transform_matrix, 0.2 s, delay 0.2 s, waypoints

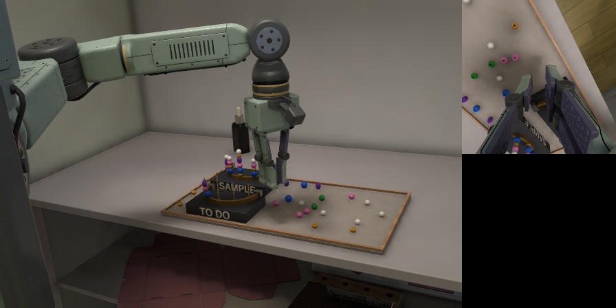R 688 -220 99, 0 1 -100, -70 71 1, 16. Base. Camera -147 -409 431, 90 29 -32, 28 -96 -8
matrix: -0.713 -0.701 -0.004 0.688 -0.701 0.713 0.009 -0.220 -0.003 0.009 -1.000 0.099; gripper: 0.016
base: 0.000 0.000 0.000

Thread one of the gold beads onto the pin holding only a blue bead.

matrix: -0.713 -0.701 -0.002 0.673 -0.701 0.713 0.002 -0.287 0.000 0.003 -1.000 0.046
